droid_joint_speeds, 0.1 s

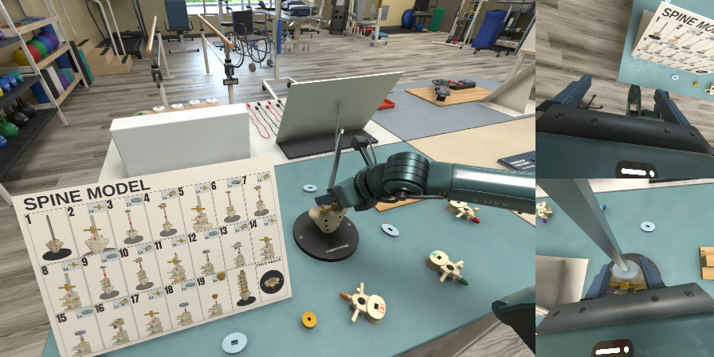R joints 64 79 -78 122 -130 45 42, 489 -305 126, 66 17 -73, 26 -97 1, 52. L joints 148 60 -118 108 -57 105 -135, 361 298 380, 0 0 -100, 0 -100 0, 110. Torso joints 324. Base. Head -18 38. Camera 112 -27 525, 75 -24 -62, -31 -95 0

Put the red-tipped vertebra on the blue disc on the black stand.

[0.03, 0.31, 0.06, 0.25, 0.17, 0.01, -0.08, 0.53, 0.00, 0.00, 0.00, 0.00, 0.00, 0.00, 0.00, 0.00, 0.000, 0.000, 0.000, 0.00, 0.00, 0.00]
